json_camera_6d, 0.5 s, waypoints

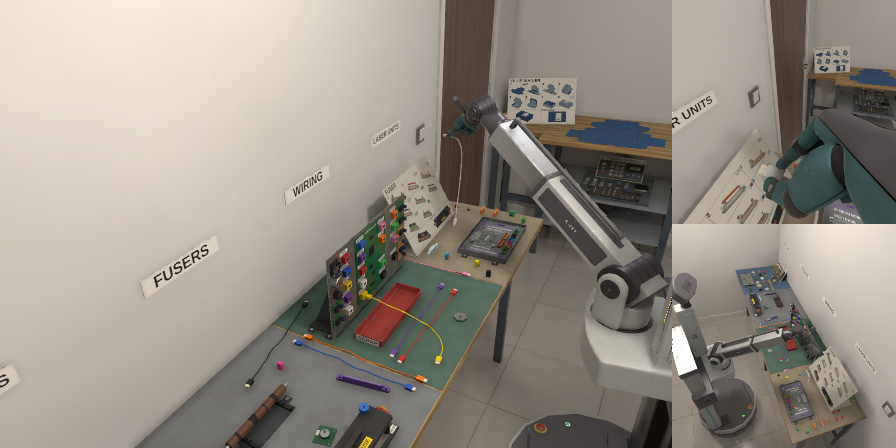R 430 -335 1931, -51 55 66, 50 -44 75, 0, tips 19 33 122, 16 60 122, 7 32 71, -8 29 65, -17 31 57. Base. Camera 1964, -6 -88 -47
{"arm": {"position": [0.430, -0.335, 1.931], "rotation": [-0.703, -0.709, 0.053, 0.499, -0.439, 0.747], "gripper": 0.000, "thumb": [0.019, 0.033, 0.122], "index": [0.016, 0.060, 0.122], "middle": [0.007, 0.032, 0.071], "ring": [-0.008, 0.029, 0.065], "little": [-0.017, 0.031, 0.057]}, "base": [0.000, 0.000, 0.000]}

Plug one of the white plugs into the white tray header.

{"arm": {"position": [0.429, -0.279, 1.840], "rotation": [-0.522, -0.821, 0.234, 0.774, -0.340, 0.535], "gripper": 0.000, "thumb": [0.019, 0.050, 0.116], "index": [0.019, 0.043, 0.117], "middle": [0.007, 0.032, 0.070], "ring": [-0.008, 0.029, 0.063], "little": [-0.016, 0.031, 0.058]}, "base": [0.000, 0.000, 0.000]}
